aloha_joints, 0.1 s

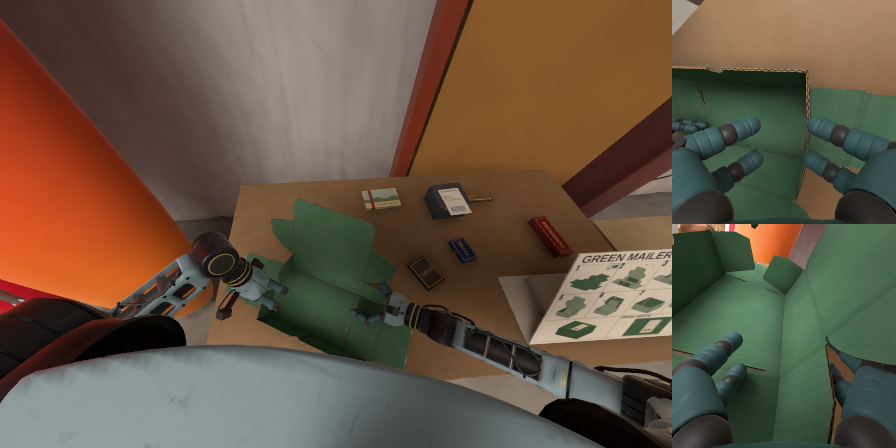R joints 17 51 -81 99 7 18 88, 309 -29 47, 29 90 -33, 92 -16 36, 80, tips 18 -48 131, 19 49 131, -19 48 131, -19 -49 131. L joints -30 44 -6 138 47 -90 -68, 243 210 108, -6 -25 -97, 21 94 -26, 38, tips 19 27 111, 19 -27 112, -19 -27 112, -19 27 111. Torso joints 774. Base. Head 10 57. Camera 120 12 701, 54 9 -84, 17 -98 0
[-0.519, 0.763, -0.097, 2.410, 0.828, -1.578, -1.179, 0.34, 0.019, 0.027, 0.111, 0.019, -0.027, 0.112, -0.019, -0.027, 0.112, -0.019, 0.027, 0.111, 0.302, 0.888, -1.412, 1.723, 0.117, 0.309, 1.531, 0.72, 0.018, -0.048, 0.131, 0.019, 0.049, 0.131, -0.019, 0.048, 0.131, -0.019, -0.049, 0.131, 0.774, 0.000, 0.000, 0.000, 0.174, 0.996]

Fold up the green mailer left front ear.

[-0.298, 0.738, -0.325, 2.335, 0.598, -1.684, -1.087, 0.34, 0.019, 0.027, 0.111, 0.019, -0.028, 0.112, -0.019, -0.028, 0.112, -0.019, 0.027, 0.112, 0.278, 0.874, -1.396, 1.705, 0.109, 0.302, 1.497, 0.70, 0.018, -0.048, 0.131, 0.019, 0.047, 0.132, -0.019, 0.047, 0.131, -0.019, -0.080, 0.121, 0.774, 0.000, 0.000, 0.000, 0.174, 0.996]
